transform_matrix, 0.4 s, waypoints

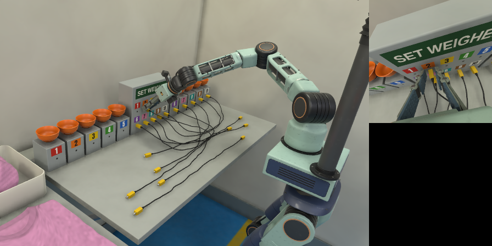R 722 48 954, 70 0 -71, -1 -100 -1, 28. Camera -142 1078 1518, 49 -76 -42, -81 -58 11
matrix: 0.711 -0.007 0.703 0.722 -0.012 -1.000 0.002 0.048 0.703 -0.009 -0.711 0.954; gripper: 0.028

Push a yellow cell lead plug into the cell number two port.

matrix: 0.706 0.097 0.701 0.677 0.062 -0.995 0.075 0.067 0.705 -0.010 -0.709 0.977
